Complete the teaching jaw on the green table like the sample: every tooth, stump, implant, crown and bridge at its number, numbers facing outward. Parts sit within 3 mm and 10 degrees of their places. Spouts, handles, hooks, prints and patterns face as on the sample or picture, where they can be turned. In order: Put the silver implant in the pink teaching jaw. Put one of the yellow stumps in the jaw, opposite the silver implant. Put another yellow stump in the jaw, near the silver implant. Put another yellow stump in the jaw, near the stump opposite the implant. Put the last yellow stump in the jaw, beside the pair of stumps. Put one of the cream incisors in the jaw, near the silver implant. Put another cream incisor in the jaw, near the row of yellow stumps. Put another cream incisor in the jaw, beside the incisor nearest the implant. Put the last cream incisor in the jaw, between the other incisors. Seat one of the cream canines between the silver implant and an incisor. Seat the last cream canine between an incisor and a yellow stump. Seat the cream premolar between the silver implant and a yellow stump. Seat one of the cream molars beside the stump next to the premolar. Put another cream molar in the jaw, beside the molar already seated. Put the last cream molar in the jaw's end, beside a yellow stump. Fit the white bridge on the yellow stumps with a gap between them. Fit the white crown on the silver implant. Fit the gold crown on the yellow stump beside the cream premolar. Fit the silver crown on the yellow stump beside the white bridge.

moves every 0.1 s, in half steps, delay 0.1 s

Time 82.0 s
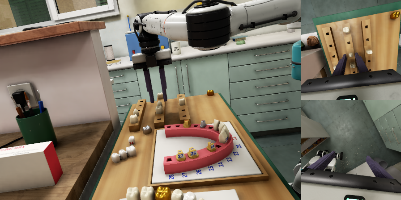C518 R654515567500600500573500568128e723465542 L498562437500600500599500489035e530502369

L500524500
L500512500500502500473
L500506500
hold
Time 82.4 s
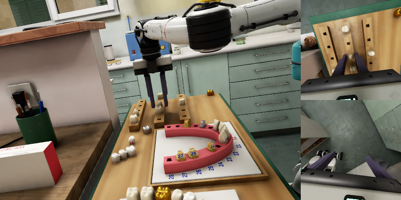C518 R654515567500600500573500568128e723465542 L498566437500600500599500489035e530503369

hold
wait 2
L500498500
L500488500
L500474498
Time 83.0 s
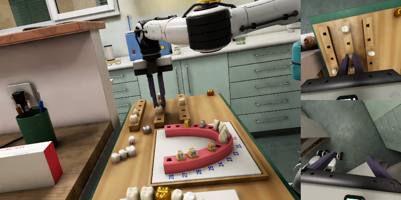C518 R654515567500600500573500568128e723465542 L498567437500600500599500488017e530503369

L502446496500498500500
L506424488500496500500
L519426464500490500500
L531442440500480500500
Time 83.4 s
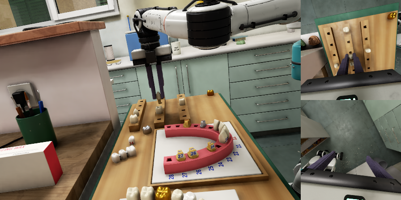C518 R654515567500600500573500568128e723465542 L498556435500600500599500490017e530501368

L543466415500466498500
L554488397500456498500
L558500389500446498500
L558502387500438498500e585486403
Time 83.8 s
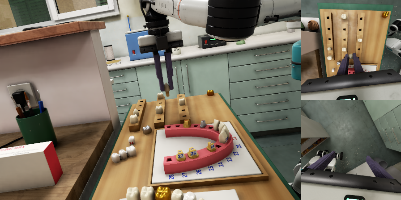C518 R654515567500600500573500568128e723465542 L507547418499600500599501514017e539497351

L558502387500438498500
L558502389500442498500
L556500395498452496500
L547502407498464498500e601496449
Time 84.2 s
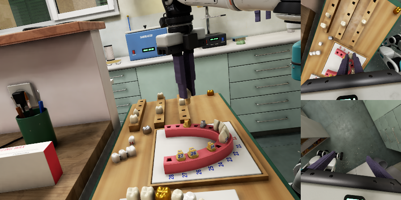C518 R654515567500600500573500568128e723465542 L520547393499600501583500557017e562494331

L533506432498476498500
L521510460500486498500
L508514482
L502514494
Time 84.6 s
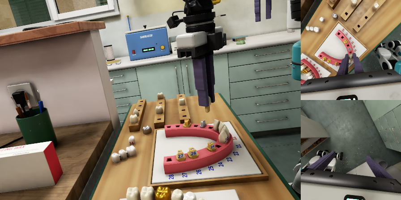C518 R654515567500600500573500568128e723465542 L528548377500600501569500572017e579493323

hold
L500502500
hold
hold
hold
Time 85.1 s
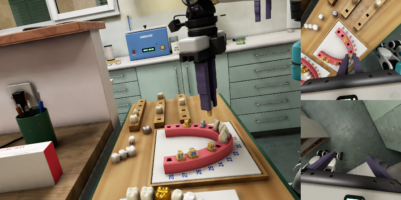C518 R654515567500600500573500568128e723465542 L528550377500600500569500572017e580493323

L500510500500502500500
L500520500500504500500
L500526498
L500526500500502502500
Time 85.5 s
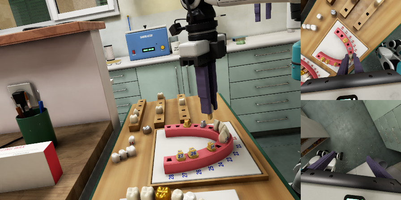C518 R654515567500600500573500568128e723465542 L528553377500600500570499571017e580493323

L500520500
L500514500
L500514500
L500514500
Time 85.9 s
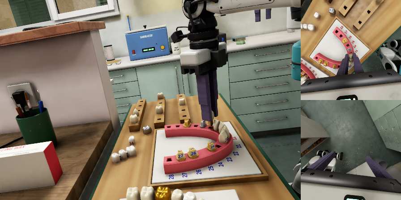C518 R654515567500600500573500568128e723465542 L528558377500600500571500570017e581492322

L500516500
L500522500e500504500
L500530500e496508502
L500534500
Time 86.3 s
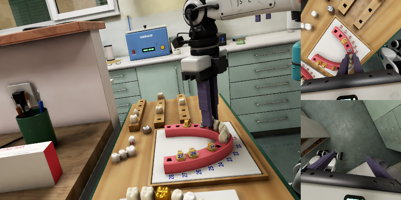C518 R654515567500600500573500568128e723466542 L528562377500600500571500571017e581493322

L500524500
hold
hold
hold
L500508500
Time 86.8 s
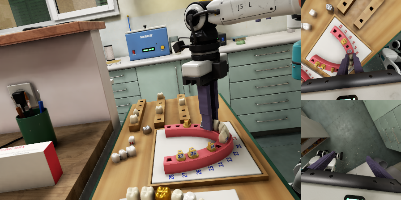C518 R655515567500600500573500568128e723465542 L528564377499600500571501571017e581493322

L502502500500500498510
hold
hold
hold
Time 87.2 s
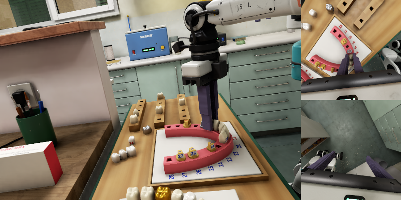C518 R654515567500600500573500568128e723465542 L528564377499600500571500571017e581493322

hold
L500498500
L500496500
L498486500
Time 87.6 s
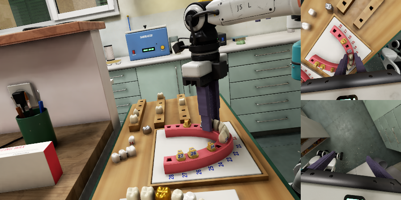C518 R654515567500600500573500568128e723465542 L528564377500600500571500571027e581493322

L498474500
L494456506500502500500
L484444516500504500508
L461460535500512500500e440508521
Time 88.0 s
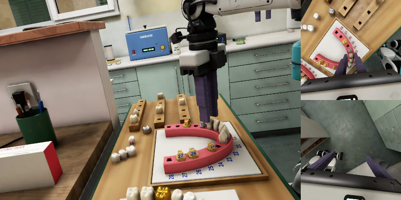C518 R654515567500600500573500568128e723465542 L527556377500600500572500570027e580493323

L439484557500520500500
L421498573500532500500
L413500583498544500500
L409500587498552500500
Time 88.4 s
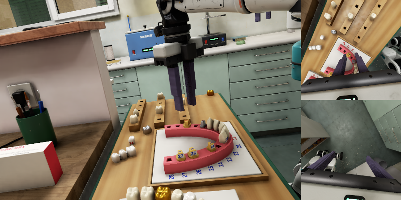C518 R654515567500600500573500568128e723465542 L513552391500600500584500555035e562494330

L407502589500556502500
L407502587502554502500
L407500585500550502500
L411500581500542502500e437510599
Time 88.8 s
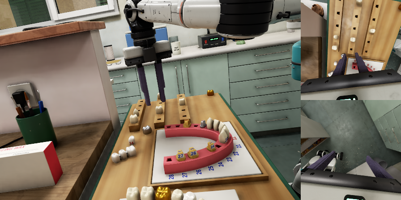C518 R654515567500600500573500568128e723465542 L493552410501600500599499517035e541497350

L421506575500532504500e451502591
L441520553500520504500
L462530531500512504500
L482528512
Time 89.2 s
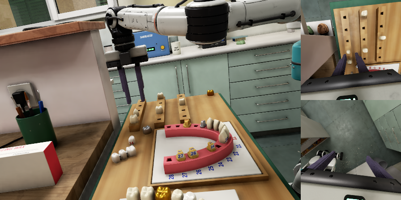C518 R654515567500600500573500568128e723465542 L478555425501600500600499496035e529499370

L494518502
hold
hold
hold
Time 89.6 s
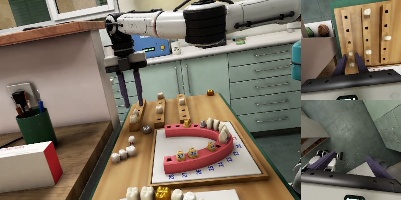C518 R654515567500600500573500568128e723465542 L477558426500600500600500494035e529500372

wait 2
L498512500500504500500
L498524500500508500500
L500532500500506500500
L500532500
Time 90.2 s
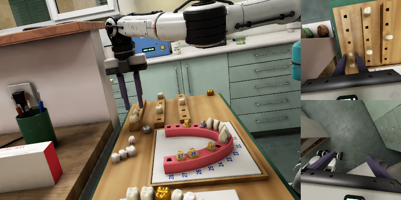C518 R654515567500600500573500568128e723465542 L477561426500600500600500491035e529501372

L500524500
L500514500500502500473
hold
L500502500
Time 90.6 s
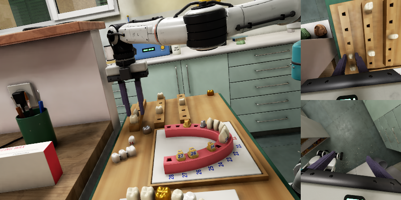C518 R654515567500600500573500568128e723465542 L477566426500600500599500490035e529502372

hold
hold
hold
L500498500
L500490500
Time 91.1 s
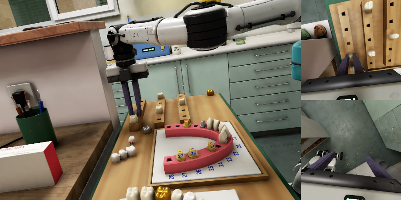C518 R654515567500600500573500568128e723465542 L477567426500600500599500489017e529502372

L500476500
L502452498
L506430492
L518426474500504500500
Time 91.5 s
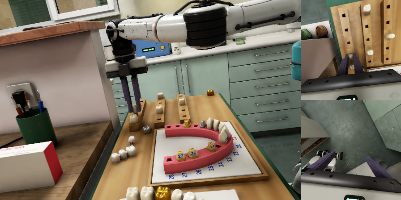C518 R654515567500600500573500568128e723465542 L477561425500600500599500489017e529501372

L533438452500510498500
L547462431500516498500
L559484413500522498500
L567496405500532498500
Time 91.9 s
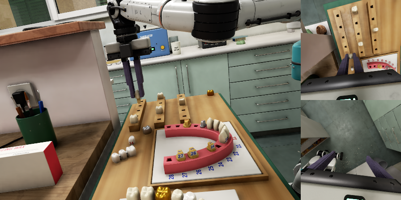C518 R654515567500600500573500568128e723465542 L483548416499600500598501482017e533498362

L569500403500538498500
L569502403500544498500
L569502403500548498500e585496419
L569502401500548498500
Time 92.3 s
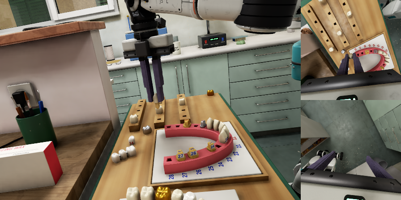C518 R654515567500600500573500568128e723465542 L498547394499600500590501456017e549495340

L567500403500546498500
L567500401498542498500
L567502405498534498500e607484456
L561500411500526500500e602482468
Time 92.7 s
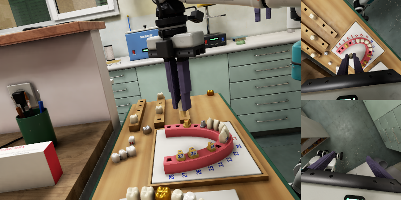C518 R654515567500600500573500568128e723465542 L513547372500600500569500428017e571495326

L553500423500520500500e590494477
L539506447500512498500e558500489
L522512468498506498500e532506494
L508514486e512504498
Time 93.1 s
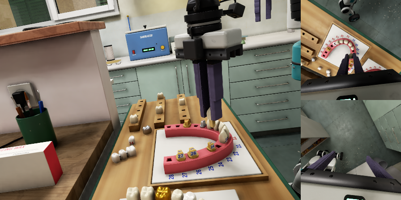C518 R654515567500600500573500568128e723465542 L525548356500600501557501418017e591493320

L502512496
L500506500
hold
hold
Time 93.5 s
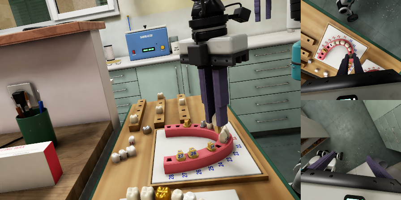C518 R654515567500600500573500568128e723465542 L526550354500600500556500417017e592493320

hold
hold
L498510500500504500500
L498520500500506500500
L498526500
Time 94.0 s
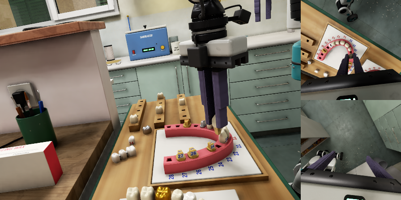C518 R654515567500600500573500568128e723465542 L526552354500600500555500416017e592493320

L500526500
L500520500
L500516498
L500514500
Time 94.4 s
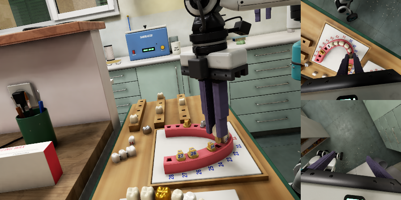C518 R654515567500600500573500568128e723465542 L526557354500600500554500416017e593494320

L500514500
L500516500
L500522500
L500530500
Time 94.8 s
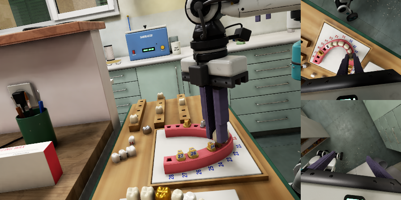C518 R654515567500600500573500568128e723465542 L526560354500600500554500416017e593494320

L500532498
L500522498
hold
hold
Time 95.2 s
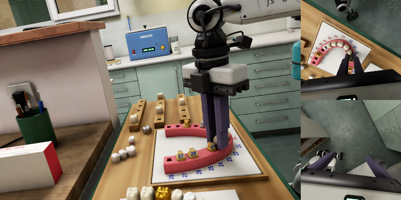C518 R655515567500600500573501568128e723465542 L526563354499600500554500416017e593494320

hold
L500508500e498508500
L500502500500500498510
hold
hold
